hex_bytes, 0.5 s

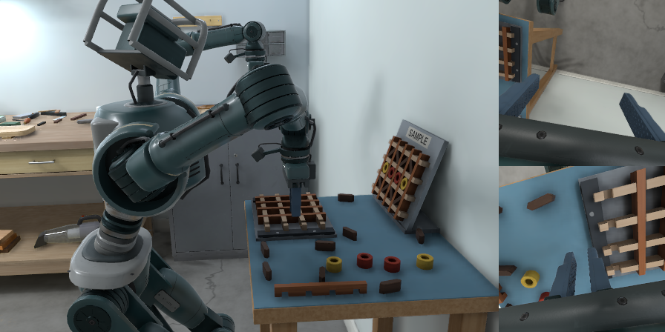R 95 402 957, 0 100 1, -4 -1 100, 17. L 16 210 1430, 0 100 0, -4 0 100, 110. Base. Camera 491, -1 29 96, 100 3 0

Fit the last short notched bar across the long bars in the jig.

8562557F281280081CD77800800800800800800000800800800
